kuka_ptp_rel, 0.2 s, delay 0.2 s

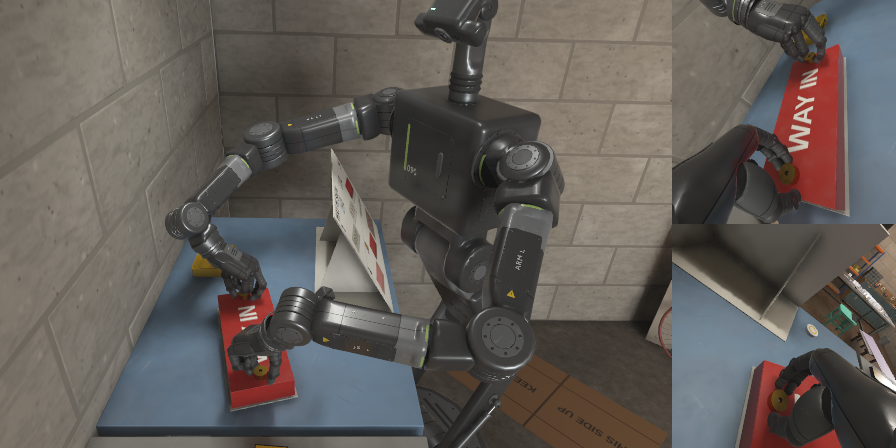R joints 75 22 -93 59 116 -91 -116, 457 -125 63, 0 -1 -100, -87 50 0, 30, tips 15 24 124, 24 69 125, 6 69 125, -10 41 60, -22 40 54. L joints 51 36 -58 86 75 -61 -28, 506 123 62, 0 2 -100, -43 90 1, 32, tips 15 -23 125, 24 -70 126, 6 -70 125, -10 -41 61, -21 -39 56. Torso joints 385. Base. Camera 707 759 750, -42 -77 -49, -88 47 3

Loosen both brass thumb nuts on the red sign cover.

R: PTP_REL {A1 -0.48, A2 6.63, A3 -0.74, A4 9.64, A5 -2.60, A6 14.44, A7 19.69}
R: GRIP(29.8)
R: SET_ring({ring_x 0.1, ring_y -0.2, ring_z 1.3})
R: SET_little({little_x 0.0, little_y -0.3, little_z 1.6})
L: PTP_REL {A1 4.70, A2 -6.65, A3 -1.88, A4 -12.89, A5 4.36, A6 -12.60, A7 -22.45}
L: GRIP(31.1)
L: SET_ring({ring_x 0.0, ring_y 0.2, ring_z 1.4})
L: SET_little({little_x 0.9, little_y 0.1, little_z 1.2})
